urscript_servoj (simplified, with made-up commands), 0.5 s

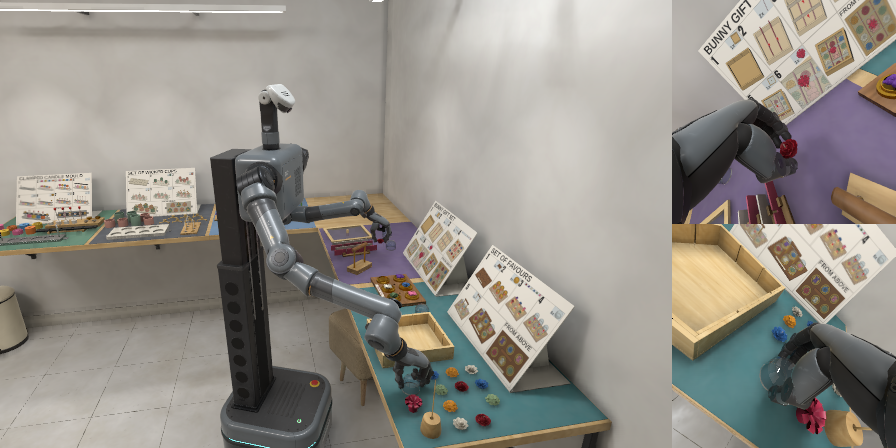R joints 28 40 -9 49 71 -55 -54, 621 -463 29, 0 -1 -100, 86 51 0, 42, tips 17 18 123, 26 77 124, 6 76 125, -14 43 56. L joints -23 13 -2 127 -3 -71 26, 414 360 113, -2 2 -100, -92 -38 1, 26, tips 16 -24 123, 25 -67 125, 6 -65 124, -13 -41 60. Torso joints 787. Base. Camera 652 -1449 871, -23 91 -35, 97 24 -1
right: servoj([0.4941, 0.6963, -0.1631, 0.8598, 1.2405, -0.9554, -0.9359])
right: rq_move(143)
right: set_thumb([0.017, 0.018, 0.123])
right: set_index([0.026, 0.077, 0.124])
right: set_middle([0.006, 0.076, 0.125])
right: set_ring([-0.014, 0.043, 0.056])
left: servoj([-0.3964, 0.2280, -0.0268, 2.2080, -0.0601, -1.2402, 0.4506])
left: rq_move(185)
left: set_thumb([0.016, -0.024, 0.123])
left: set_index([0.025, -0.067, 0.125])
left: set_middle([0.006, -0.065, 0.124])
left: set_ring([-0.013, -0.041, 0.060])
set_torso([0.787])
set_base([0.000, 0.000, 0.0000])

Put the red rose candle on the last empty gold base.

right: servoj([0.4956, 0.6957, -0.1631, 0.8566, 1.2415, -0.9552, -0.9381])
right: rq_move(182)
right: set_thumb([0.018, 0.038, 0.120])
right: set_index([0.025, 0.067, 0.123])
right: set_middle([0.006, 0.067, 0.123])
right: set_ring([-0.013, 0.042, 0.056])
left: servoj([-0.3294, 0.2086, -0.2924, 2.1631, -0.1284, -1.2114, 0.3878])
left: rq_move(224)
left: set_thumb([0.017, -0.029, 0.122])
left: set_index([0.024, -0.063, 0.123])
left: set_middle([0.006, -0.066, 0.123])
set_base([0.000, 0.000, 0.0002])
